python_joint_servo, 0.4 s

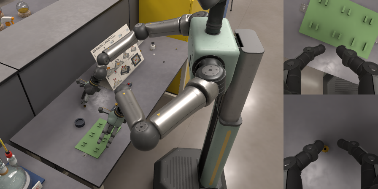R joints 71 21 -93 68 -44 -30 -158, 731 -88 54, 53 9 -84, 21 -98 3, 21, tips 0 -20 145, 23 103 129, 0 19 147, -23 102 129. L joints 79 51 -95 123 -69 -38 -119, 518 197 132, 45 -4 -89, -9 -100 0, 17, tips 0 18 145, 23 -102 129, 0 -17 146, -23 -102 129. Torso joints 792. Base. Camera 284 1030 1146, 6 -74 -67, -100 -8 0
right.servo_j([1.248, 0.366, -1.627, 1.187, -0.771, -0.517, -2.753])
right.gripper.move(0.021)
right.move_thumb(0.000, -0.020, 0.145)
right.move_index(0.023, 0.103, 0.129)
right.move_middle(0.000, 0.019, 0.147)
right.move_ring(-0.023, 0.102, 0.129)
left.servo_j([1.380, 0.886, -1.657, 2.144, -1.203, -0.657, -2.084])
left.gripper.move(0.017)
left.move_thumb(0.000, 0.018, 0.145)
left.move_index(0.023, -0.102, 0.129)
left.move_middle(0.000, -0.017, 0.146)
left.move_ring(-0.023, -0.102, 0.129)
torso.move(0.792)
base.move(0.000, 0.000, 0.000)

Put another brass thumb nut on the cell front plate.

right.servo_j([1.228, 0.357, -1.639, 1.188, -0.748, -0.532, -2.751])
right.gripper.move(0.022)
right.move_thumb(0.000, -0.021, 0.145)
right.move_middle(0.000, 0.018, 0.147)
right.move_ring(-0.023, 0.103, 0.129)
left.gripper.move(0.018)
left.move_thumb(0.000, 0.019, 0.145)
left.move_index(0.023, -0.102, 0.130)
